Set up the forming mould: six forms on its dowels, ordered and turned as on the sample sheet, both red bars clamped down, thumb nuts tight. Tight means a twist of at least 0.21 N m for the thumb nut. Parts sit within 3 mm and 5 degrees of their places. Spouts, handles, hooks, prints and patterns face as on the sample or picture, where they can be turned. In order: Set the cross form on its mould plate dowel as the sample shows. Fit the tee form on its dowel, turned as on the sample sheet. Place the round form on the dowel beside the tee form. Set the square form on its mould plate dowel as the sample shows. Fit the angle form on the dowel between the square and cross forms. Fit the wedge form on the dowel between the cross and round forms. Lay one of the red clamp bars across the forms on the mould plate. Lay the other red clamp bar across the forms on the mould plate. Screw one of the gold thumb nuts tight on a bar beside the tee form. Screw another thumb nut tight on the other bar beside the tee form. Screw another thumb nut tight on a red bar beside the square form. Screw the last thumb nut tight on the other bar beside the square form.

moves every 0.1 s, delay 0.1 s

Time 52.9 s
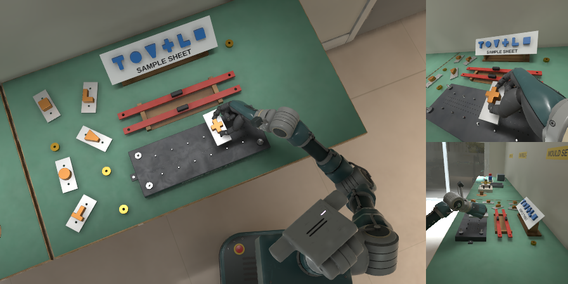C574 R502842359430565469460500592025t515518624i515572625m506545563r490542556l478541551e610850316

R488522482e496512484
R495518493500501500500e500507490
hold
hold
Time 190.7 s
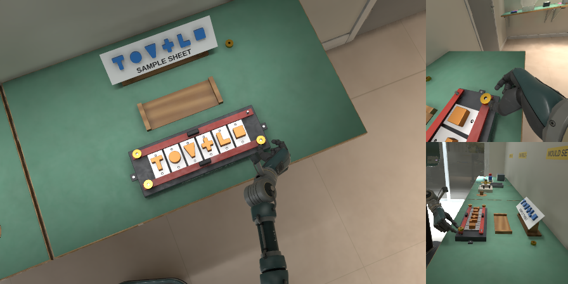C574 R545852352473571565592500538022t512519625i515570626m506544574r491541566l479539560e539803231

R475499512t514514501
R490502488t507511499
R503501475501500499500t501503499
R507500479501495500500t499499500
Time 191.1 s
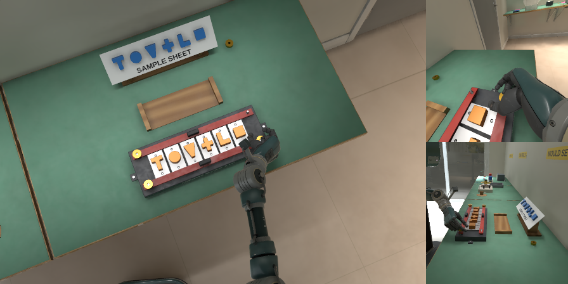C574 R536852359472571565592501539017t516525624i515570625m506544574r491541566l479539560e535806236

R503499491500489500500
R501499500500486500500
R500499501500487500500
R500499500500492500500
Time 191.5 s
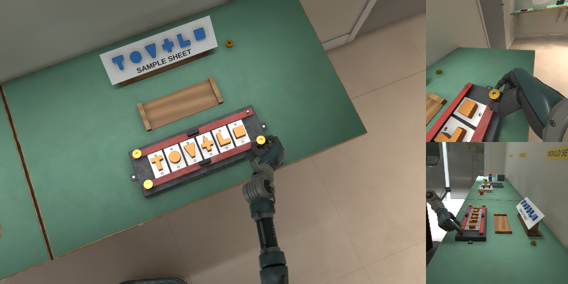C574 R538852354465571561587500549018t516524624i515570625m506544574r491541566l479539560e541801231

hold
hold
R499498498
R500498497
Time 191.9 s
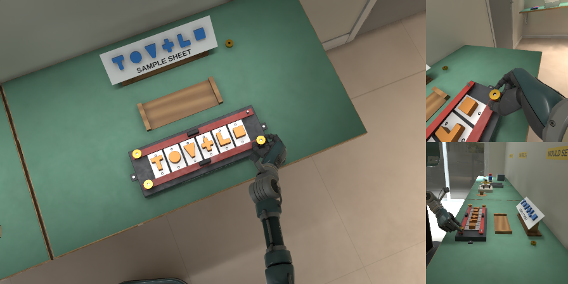C574 R538852354461571559583500555018t516524624i515570625m506544574r491541566l479539560e543797232

R505498490
R511499484e510488489
R516499491
R514499507
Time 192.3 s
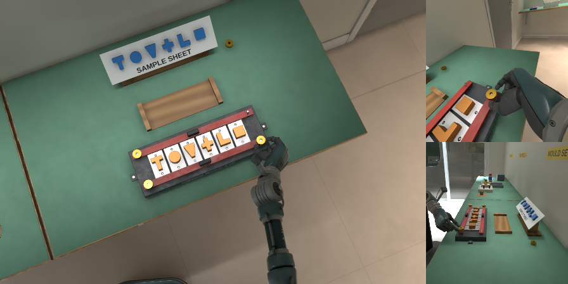C574 R542852350461571559583500555019t516524624i515570625m506544574r491541566l479539560e546794229

R498499527
R477499536
R459500519
R457503496t511512500
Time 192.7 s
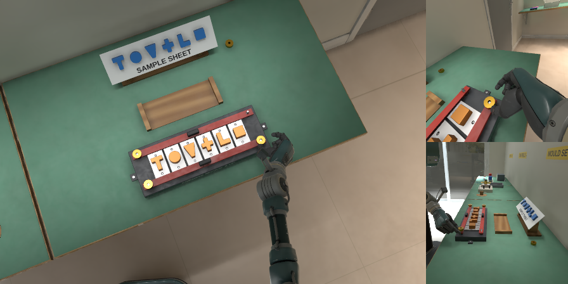C574 R542851356460571558583501556029t506513624i515570625m506544574r491541566l479539560e543795236

R484502467e508501469
R514498457t501501500e520483465
R536498478t499499500e518478487
R546504503i497497499e508483512
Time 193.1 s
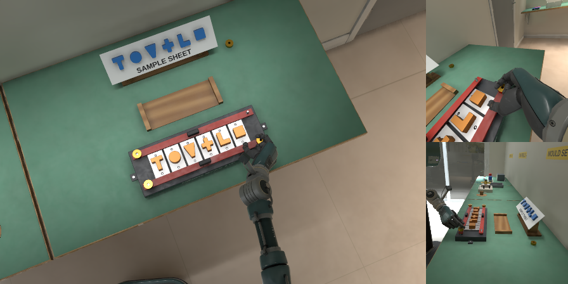C574 R531851352459570559582500557019t516524624i519573626m506544574r491541566l479539560e543797229

R524506526e493498532
R488502540i498502500e481513538
R459498521e483518516
R453501496t512511501i499500500
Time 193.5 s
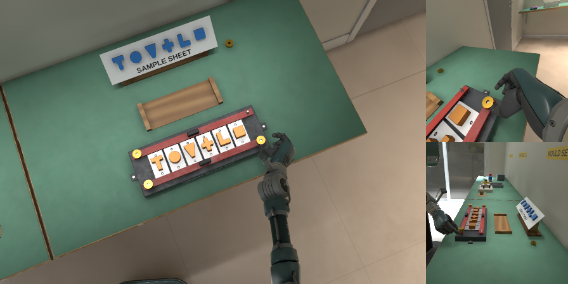C574 R544852356461571558583501555028t504514623i516570625m506544574r491541566l479539560e544794235

R482502470
R515499458t501502500
R538498478
R549500503
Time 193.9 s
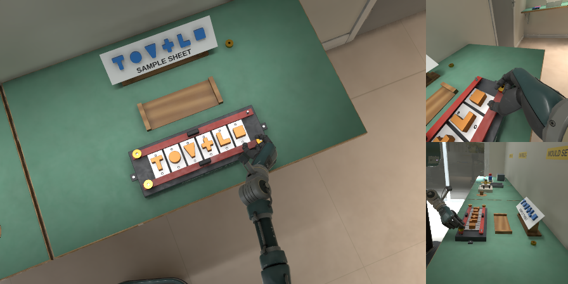C574 R530852352458570558582501557018t516524624i519570626m506544574r491541566l479539560e543797230

R532498527i496516504
R499498541i494532510e483508539
R463502524i498513502
R457499496t507513500i500501500
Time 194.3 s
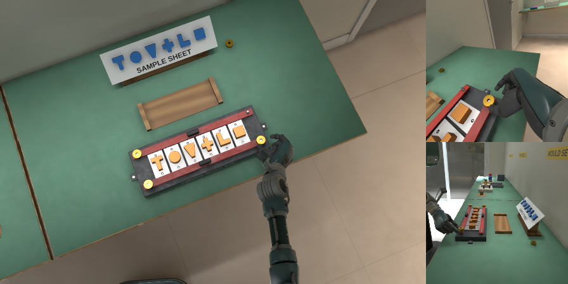C574 R543852356460571558583501555029t509512624i515570625m506544574r491541566l479539560e543795236

R482500467i501497500
R515497457t501502500
R538498478t500499500
R545506504i496493498
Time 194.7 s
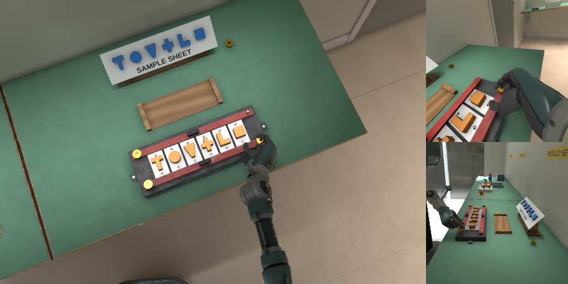C574 R534851351460570559582500557022t515525624i519579627m506544574r491541566l479539560e545794228

R519505528i496494498e493498533
R486499541i499499500e483509539
R460497521
R456500496t512512501
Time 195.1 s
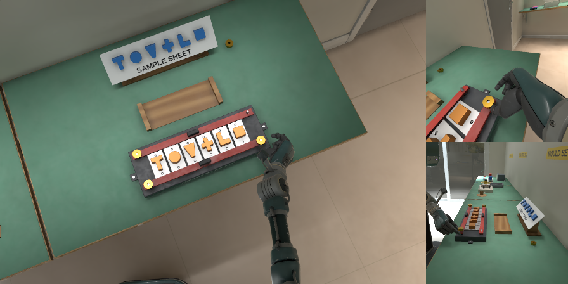C574 R543852356461571558583501555028t505513624i515569625m506544574r491541566l479539560e544794236

R482504471
R514498458t502502500
R531498471t499500500
R534504489499501499500i497498499
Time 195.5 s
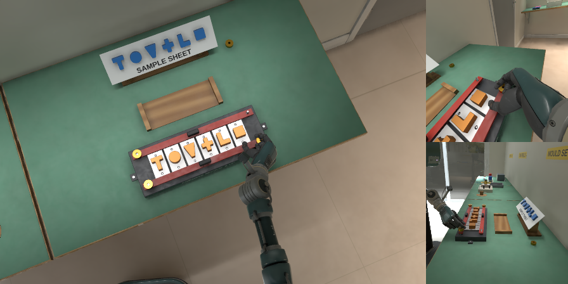C574 R532850351459569559582500558017t516524625i520570626m506544574r491541566l479539560e545794228

R518507507t499499500i496502500
R501507516i495507501
R491500516i498503500
R493497506i500501500
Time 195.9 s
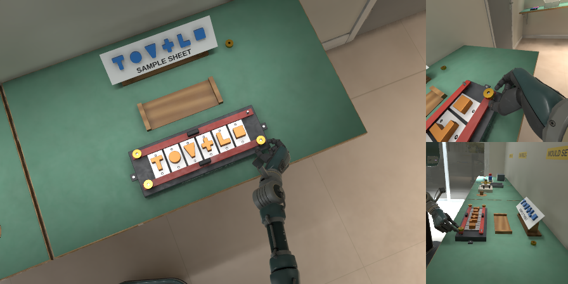C574 R540853353460570559583500556018t515524625i514570625m506544574r491541566l479539560e544795232

R498497499
hold
R500499499500499500500
R499499500500493500500
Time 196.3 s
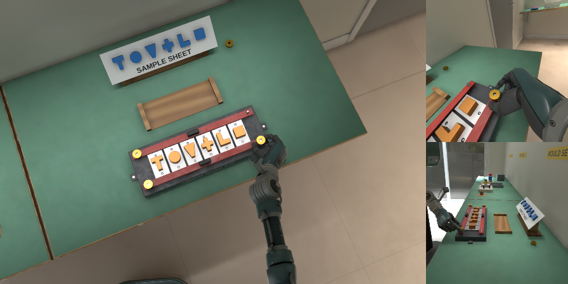C574 R539852354460571559583500556018t515523625i515570625m506544574r491541566l479539560e544795232

R498499500500486500500
R499498500500485500500
R498499500500486500500
R499499500500488500500
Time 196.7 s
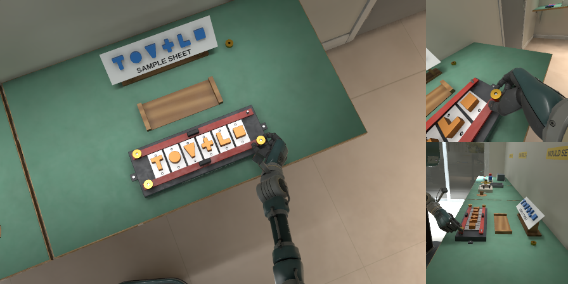C574 R538853354452571552574500567019t515523625i515570625m506544574r491541566l479539560e547788235

R502497499
R502497497500498499500
hold
hold
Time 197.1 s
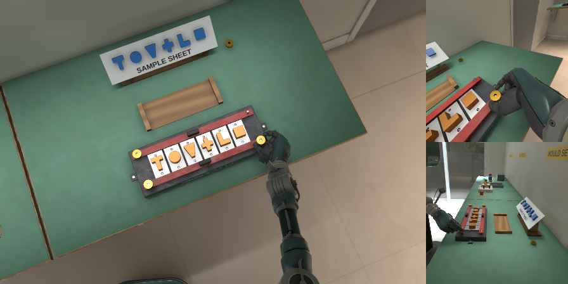C574 R539852354447571547566500575019t515523625i515570625m506544574r491541566l479539560e549779240

hold
hold
R496500498
hold
hold
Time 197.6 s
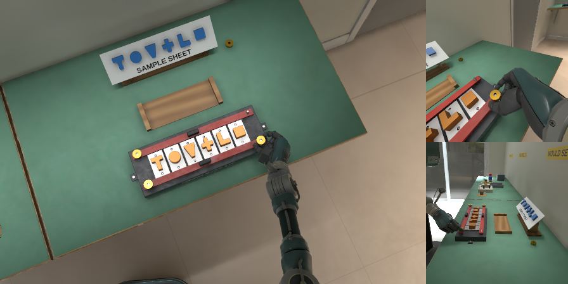C574 R539852354447571547566500575019t515523625i515570625m506544574r491541566l479539560e549780240

R497499498
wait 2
R499500497t500506500i500495500
R500501497
Rt500506500i500497500
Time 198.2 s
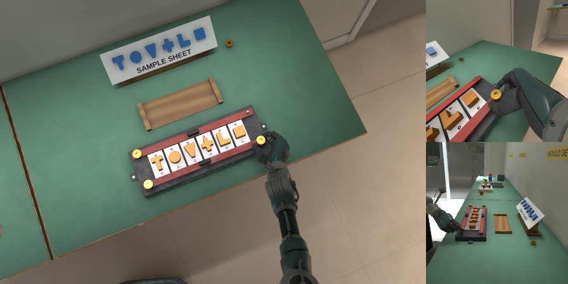C574 R538853354447571547566500575017t515525625i515569626m506544574r491541566l479539560e549780240

Rt500505500i500500499
Rt500511497i501488497m500500499r500500499l500500499
R497499498t501522492i503476492m500500497r499500497l500500497
R494499499500503501500t503530487i505468487l501500497
R496499497500508501500m500500497r500500497
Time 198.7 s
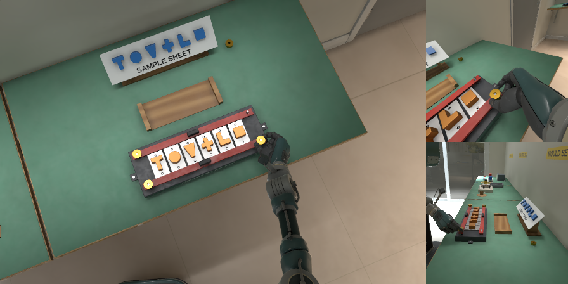C574 R539853354447571547566500575010t515530624i515566625m506544573r490541564l479539558e549780240

R497499496500510500500m500500497r500500497l501501498
R498499496500512499500m500500497l501500498
R497499497500515500500m500500497r500500497l500500498
R497499496501518500500m500500497l500500498e480538487
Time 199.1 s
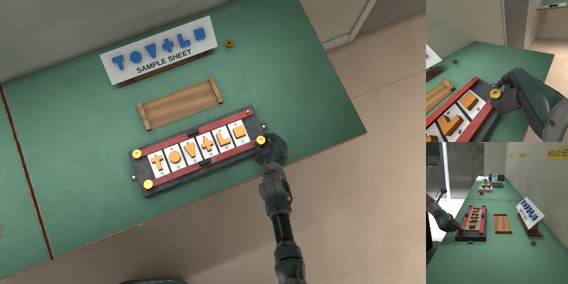C574 R538853354454571553576501564009t515532624i517567626m506544568r490540561l479540555e545793233

R498499496501520500500m500500497r500501497l500500498
R498499496500520500500
R498499496500520500500t505527489m500501497r500501498l500501498
R498499496500520500500
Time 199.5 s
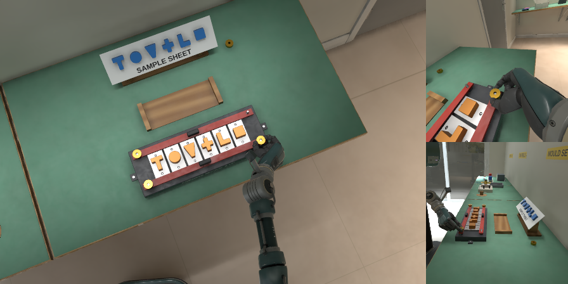C574 R538853354468571563589501545009t515532624i517567626m506544565r490541558l479540553e538803231

R498499495500520500500
R498499496500518500500r499501499l500501499
R498499496500512499500
hold
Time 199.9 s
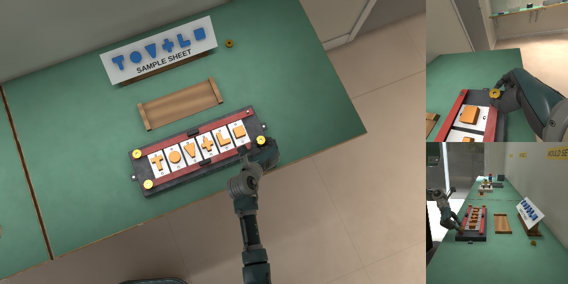C574 R538853354484571569598501521009t515531624i518567626m506545563r490542556l478541551e529813233

hold
R500498496t505525490i503470488r500501500
R500497496t502512496i500486496
Rt499500500i502500500r500499500
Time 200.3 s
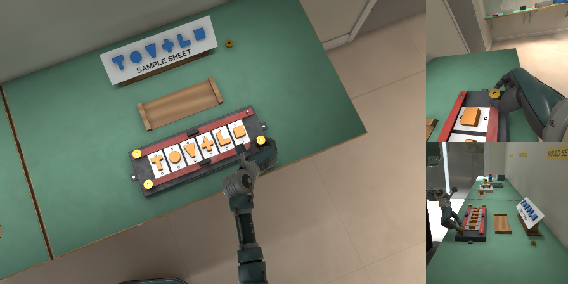C574 R538853354488571570598500517010t515531624i515567625m506545563r490543556l478541551e527814233

Rt500499500i502501500r500499500
R500497496i501502500
R500496498t500499500i501502500
R499495500t500497500i501504500
